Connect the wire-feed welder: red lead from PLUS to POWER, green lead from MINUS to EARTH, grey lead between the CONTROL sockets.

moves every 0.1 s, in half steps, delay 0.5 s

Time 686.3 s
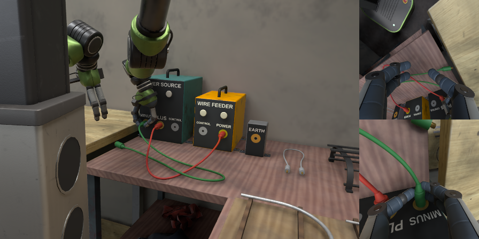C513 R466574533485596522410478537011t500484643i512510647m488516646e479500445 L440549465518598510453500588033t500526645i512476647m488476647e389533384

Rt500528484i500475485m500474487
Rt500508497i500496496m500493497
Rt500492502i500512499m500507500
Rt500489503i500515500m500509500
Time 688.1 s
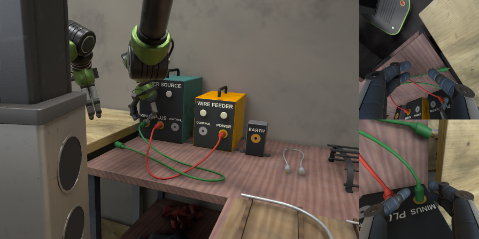C513 R465566529485596522408478531034t500474646i512525646m488525647e480508438 L434549468519598508458500591033t500526645i512476647m488476647e387533383

R475500451505432492500 L498498499
R475500451507434493500
R477502454506440494500
R479502458503448495500
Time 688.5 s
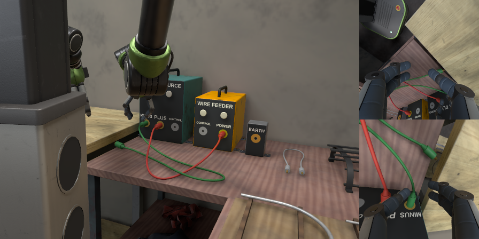C513 R461564520481596519402482496034t500474646i512525646m488525647e480517427 L425550472520598507465500594033t500526645i512476647m488476647e386533382

R483500468503458495500
R487500475502468497500
hold
R495498492500492500500
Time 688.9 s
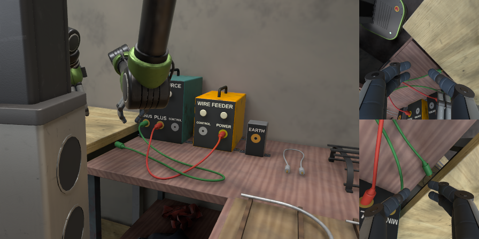C513 R456564511480597513411488456034t500474646i512525646m488525647e481523416 L424550473519598507466500594033t500526645i512476647m488476647e386533382

hold
R499498497
hold
hold
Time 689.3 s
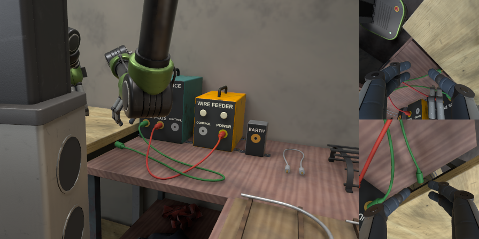C513 R453565505480597510427491433034t500474646i512525646m488525647e483526409 L424550473519598507466500594033t500526645i512476647m488476647e386533382

hold
hold
R503500499 L503498499
hold
hold
R501498498
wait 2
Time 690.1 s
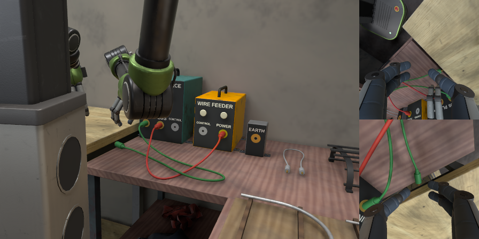C513 R452565505479597509429491430034t500474646i512525646m488525647e483526409 L424550473519598507466500594033t500526645i512476647m488476647e386533382

R504518498502496501500
R504542498502494501500
R500568500
R491582504
R485586505
R482578505 L499500497
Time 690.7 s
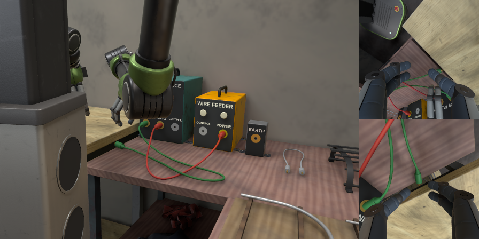C513 R453565505479597509429491430034t500474646i512525646m488525647e483526409 L425549473519598507466500594033t500526645i512476647m488476647e387533383

R486562503
R490544501
R496526500
hold
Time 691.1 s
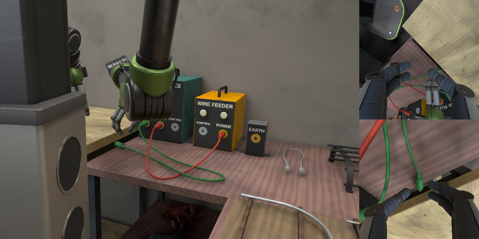C513 R453575505479597509431491428034t500474646i512525646m488525647e484527408 L425549473519598507466500594033t500526645i512476647m488476647e387533383

hold
hold
hold
Rt500504500i500496500m500495500
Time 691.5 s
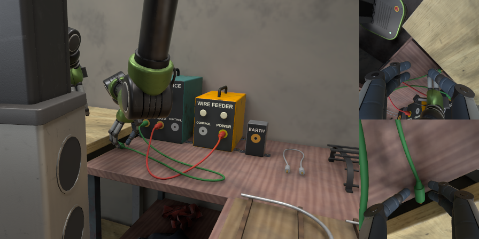C513 R450587506479597509431491428034t500474646i512525646m488525647e483526409 L424550473519598507466500594033t500526645i512476647m488476647e386533382

hold
Rt500504500i500496500m500495500
Rt500504500i500496500m500495500
Rt500504500i500496500m500495500
Rt500504500i500496500m500495500
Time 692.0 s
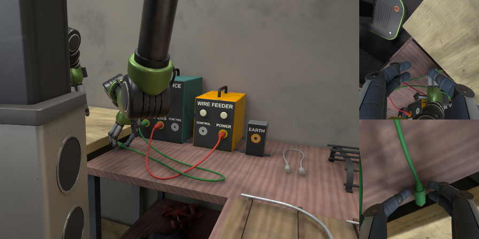C513 R450588506479597509431492428033t500475645i512525646m488525647e482526409 L425550473519598507466500594033t500526645i512476647m488476647e387533382

Rt500504500i500496500m500495500
Rt500499500i500496500m500499500
Ri500496500
Ri500496500m500500499
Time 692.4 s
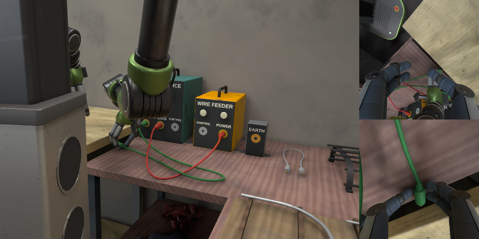C513 R450588507479597509431492428023t500479645i512520646m488519647e482526409 L425550473519598507466500594033t500526645i512476647m488476647e387533382

Ri500496500
Ri500496501
Ri500501500
Rt500516493i500488494m500487495
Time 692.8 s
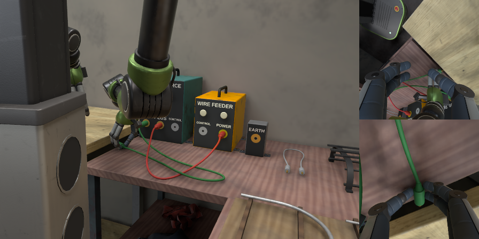C513 R450588506479597509431492428018t500481645i512515646m488517647e482526409 L425550473519598507466500594033t500526645i512476647m488476647e386533382

Rt500533482i500476487m500474488
Rt500541471i500467479m500466481
R502488497500504500500t500537475i500468481m500468482
R508468495500512500500t500531481i500472484m500471485
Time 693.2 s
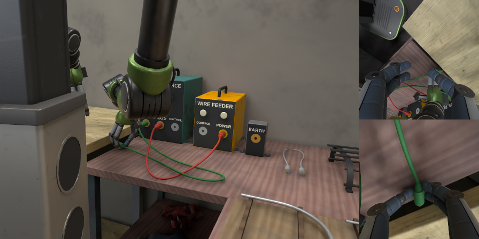C513 R449588506479597509431492428018t500480645i512512647m488517646e482526409 L424550473519598507466500594033t500526645i512476647m488476647e386533382

R511446490500524500500t500526487i500475487m500475488
R516434482500534500500
R520434472500544500500
R523438465500552500500t500530483i500472485m500472486
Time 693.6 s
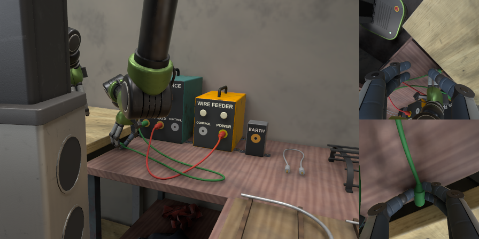C513 R450588506479597509431491428012t500485642i512512646m488515646e482526409 L425550473519598507466500594033t500526645i512476647m488476647e387533382

R524444458500558500500t500534479i500469482m500469483
R526446455500560500500t500537475i500466479m500466480
R536450452500560500500
R549450449500560500500
